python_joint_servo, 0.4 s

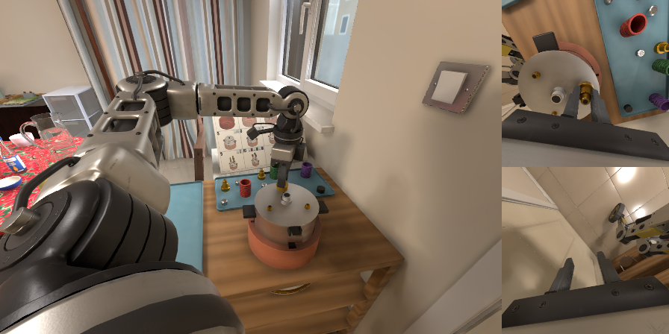R joints 83 117 -73 133 -80 96 -25, 210 -432 194, 0 0 -100, -66 75 0, 44. L joints 117 72 -118 102 -82 87 -28, 415 383 169, 0 0 -100, 83 56 0, 20. Torso joints 378. Base. Head 55 33. Camera 91 73 493, 48 69 -54, 82 -57 0
right.servo_j([1.448, 2.050, -1.278, 2.325, -1.401, 1.669, -0.429])
right.gripper.move(0.044)
left.servo_j([2.042, 1.255, -2.057, 1.778, -1.439, 1.510, -0.495])
left.gripper.move(0.020)
torso.move(0.378)
base.move(0.000, 0.000, 0.000)
head.move(0.959, 0.568)

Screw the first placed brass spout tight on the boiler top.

right.servo_j([1.447, 2.045, -1.275, 2.325, -1.400, 1.672, -0.424])
left.servo_j([2.022, 1.252, -2.059, 1.770, -1.439, 1.494, -1.454])
left.gripper.move(0.000)
